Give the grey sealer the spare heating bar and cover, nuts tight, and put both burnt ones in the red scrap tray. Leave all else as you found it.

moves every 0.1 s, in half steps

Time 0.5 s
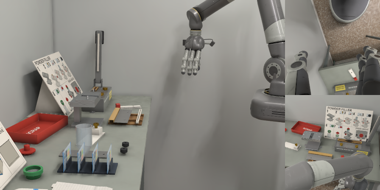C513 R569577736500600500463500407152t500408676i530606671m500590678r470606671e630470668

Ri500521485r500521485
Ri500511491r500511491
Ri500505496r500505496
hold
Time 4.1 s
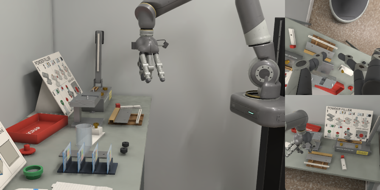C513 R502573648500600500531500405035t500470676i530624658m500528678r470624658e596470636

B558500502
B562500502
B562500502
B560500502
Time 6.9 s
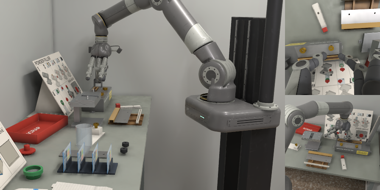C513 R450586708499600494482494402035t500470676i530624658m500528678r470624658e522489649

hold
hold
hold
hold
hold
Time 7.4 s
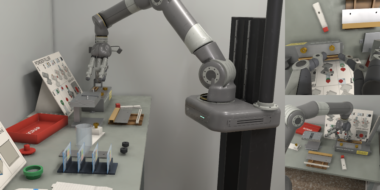C513 R450586709499600495482495402035t500470676i530624658m500528678r470624658e522489649

R499518498
R499536498
R499550498
R499554498
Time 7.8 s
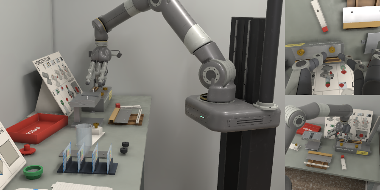C513 R450593708499600495482495402035t500470676i530624658m500528678r470624658e521491650

R499548498
R500536500
R502524499502500499500
R502516499
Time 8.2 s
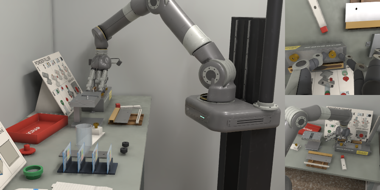C513 R450601708499600495482495402035t500470676i530624658m500528678r470624658e519493652

R500508500
R500502500
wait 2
R500502500
R500504500
hold
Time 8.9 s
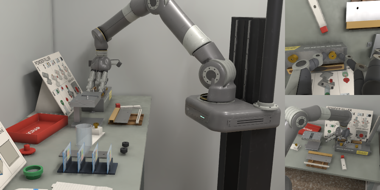C513 R450602708499600496482496402035t500470676i530624658m500528678r470624658e518494652

hold
R499500498498504501500t500502500m500497500
R499496498498514501500t500505499i500498501m500492498r500498501
R499496498500550500500t500510497i500494505m500485495r500494505
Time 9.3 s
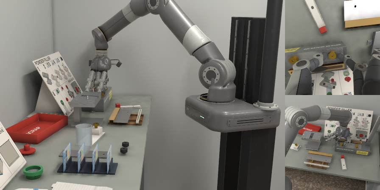C513 R450602708499600495472495404027t500473675i530621660m500523677r470621660e518493651

R501498497500586500500t500499500i500503497m500502500r500503497
R502500499500600500500i500505496m500507502r500505496
R502500499500604500500i500508492m500510503r500508492
R500498500500604500500t500497501i500505496m500504501r500505496
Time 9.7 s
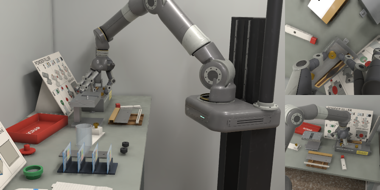C513 R450602708496600498413495452033t500471675i530623658m500527678r470623658e516492646

R499498498500602500500t500499501i500502498r500502498
R500500500500602500500m500499500e479502462
R500500500500596500500
R499500498500558500500
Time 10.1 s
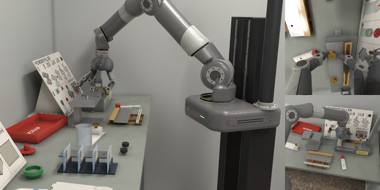C513 R449602708495600501403495522033t500471676i530625657m500527678r470625657e512493639

R502500499500518500500
hold
R500500500
R499500498502500499500t500505500m500496500
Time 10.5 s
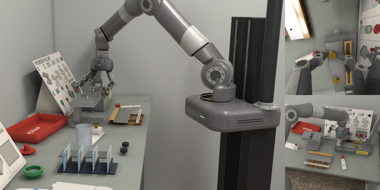C513 R450602708495600501403495525033t500471676i530625657m500527678r470625657e511493638

R498502501503504501500t500506500m500495500
R498502501501504502500
R500502500500496500500t500504499i500499501m500495499r500499501
R500502500500480500500t500511496i500494505m500485495r500494505
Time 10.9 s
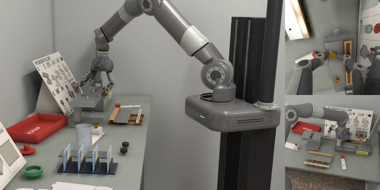C513 R450602708495600502403495523022t500476676i530624657m500521678r470624657e511493638

R498500501500446500500t500512496i500493506m500483494r500493506
R501500502500414500500t500509497i500492506m500489496r500492506
R501500502500400500500i500492506r500492506
R499500503500396500500t500507498i500492506m500492497r500492506
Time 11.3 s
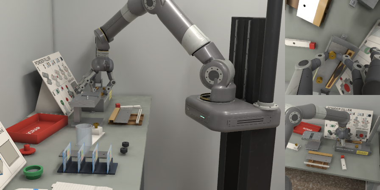C513 R450603708495600499409495460020t500477676i530614665m500520677r470614665e515492643

R499500503499396498500i500492505r500492505
R498500501500396500500i500492505r500492505
R498500501500398500500i500492505r500492505
R498500501500398500500t500506498i500492504m500492497r500492504
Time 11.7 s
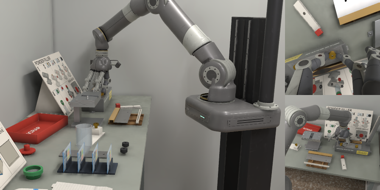C513 R450602708498600496456495410020t500477676i530606670m500520677r470606670e518493650

R498498501500430500500t500503499i500498501m500496499r500498501
R498496501500480500500t500499500i500505497m500499500r500505497
R497496499500532500500t500498500m500501500
R499498498500576500500t500497500m500502500e487498475
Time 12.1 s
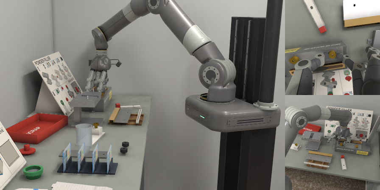C513 R449602708499600495475495403023t500476676i530607670m500521678r470607670e519493652

R502500499500600500500t500496500m500504500
R502500499500604500500
R503500501500602500500t500497500i500504497r500504497
R500500500500602500500i500509494m500502500r500509494
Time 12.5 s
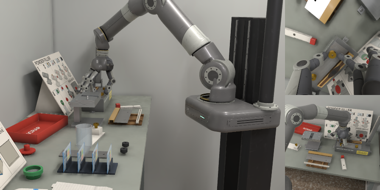C513 R450602708495600498410495458030t500472676i530610668m500525678r470610668e516493645

R501500497500604500500t500502500i500516488m500499500r500516488
R501502497500604500500t500508498i500511492m500490497r500511492
R500502500501586502500t500505500i500508494m500496500r500508494
R500502500t500509497i500501499m500488496r500501499
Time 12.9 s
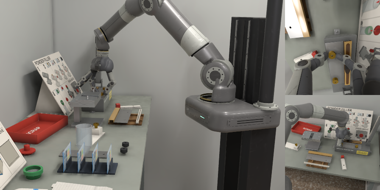C513 R450602708495600502403494525022t500475675i530625657m500521677r470625657e512493639

R500502500500488500500t500518493i500496504m500475489r500496504
R500502500499438498500t500524489i500492507m500465482r500492507
R500500500500406500500t500520492i500492507m500471486r500492506
R500500500500398500500t500520492i500491506m500472487r500491506e514498529
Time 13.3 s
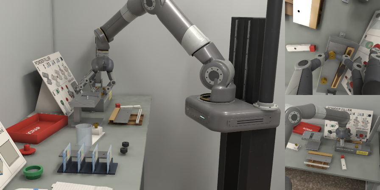C513 R450602708495600499404495474017t500478674i530615665m500518676r470615665e514492643

R500500500500398500500t500519493i500493505m500473488r500493505
R500500500500398500500t500518493i500492505m500474489r500492505
R500500500500396500500t500517494i500492505m500476490r500492505
R498502501500396500500t500516494r500493504
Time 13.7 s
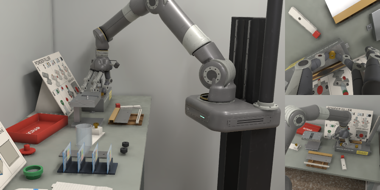C513 R450602708497600496451495413018t500478675i530605672m500519676r470605672e518493649

R498500501502400499500t500513495i500496502m500480492r500495503
R500500500502440499500t500506498i500501500m500491497r500501500
R498498501500492500500t500499500i500504498m500501500r500504498
R500498500500542500500t500498500i500503498m500501500
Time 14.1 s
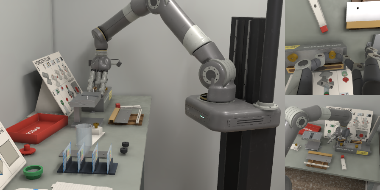C513 R449602708499600495479495402021t500476675i530606671m500520677r470606672e519493652

R500498500500582500500t500497500m500502500
R500498500500600500500m500502500
R502500499500604500500
R502500499500604500500e483498466
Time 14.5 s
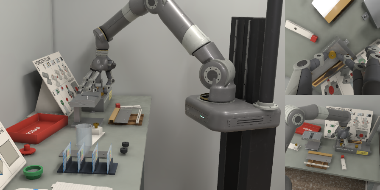C513 R450602708496600497417495444025t500474675i530606671m500522677r470607671e517492647

R499500498500602500500t500499500i500506496m500502500r500506496
R499500498500602500500i500518486m500501501r500518486
R500502500501604502500t500507498i500514490m500489497r500514490
R500502500501580502500t500519493i500504497m500471488r500504497
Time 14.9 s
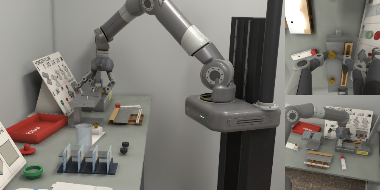C513 R449602708495600501402494518020t500476675i530621660m500519676r470621660e513493640

R501502497500530500500t500530487i500492506m500457476r500496503
R502502499500476500500t500526489i500492506m500464480r500492506
R502502499500430500500i500492506m500465482r500494505
R500502500499404498500t500522491i500492505m500469485r500496503
